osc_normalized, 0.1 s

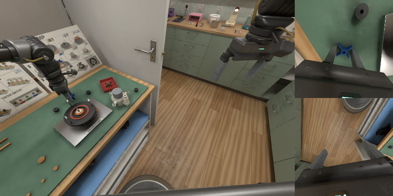R 425 -318 1125, 0 0 -100, 0 100 0, 110. L 593 418 885, 0 0 -100, -90 -43 0, 44. Camera 129 -4 1360, 67 -4 -74, -6 -100 0

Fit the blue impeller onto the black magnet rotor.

[0.000, 0.000, 0.000, 0.000, 0.000, 0.000, -1.00, 0.003, -0.005, -0.003, -0.001, -0.006, 0.014, 0.21]
